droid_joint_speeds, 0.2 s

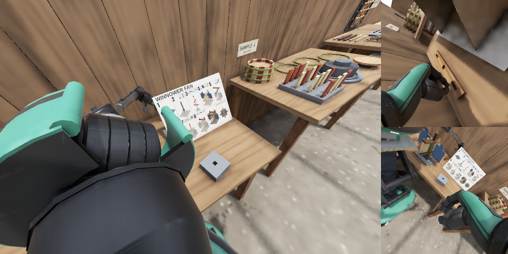R joints 68 50 -50 112 106 -86 -44, 399 -99 269, 0 0 -100, -23 97 0, 11, tips 15 34 124, 24 60 125, 7 60 125, -10 40 66, -21 39 60. L joints 149 118 -135 48 104 -54 -88, 231 807 55, 1 31 -95, -99 16 5, 0, tips 13 -41 123, 19 -52 125, 6 -44 68, -10 -41 61, -22 -40 55. Torso joints 251. Base. Head 60 41. Camera 93 73 567, 30 66 -69, 86 -50 -10

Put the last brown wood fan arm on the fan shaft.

[0.00, 0.00, 0.00, 0.00, 0.00, 0.00, 0.00, 0.88, 0.000, 0.000, 0.000, 0.000, 0.000, 0.000, 0.000, 0.000, 0.000, 0.000, 0.000, 0.000, 0.000, 0.000, 0.000, 0.13, 0.00, -0.13, -0.08, 0.01, 0.03, -0.06, 1.00, 0.000, 0.000, 0.000, 0.000, 0.000, 0.000, 0.000, 0.000, 0.000, 0.000, 0.000, 0.000, 0.000, 0.000, 0.000, 0.000, 0.000, 0.000, 0.00, 0.00, 0.00]
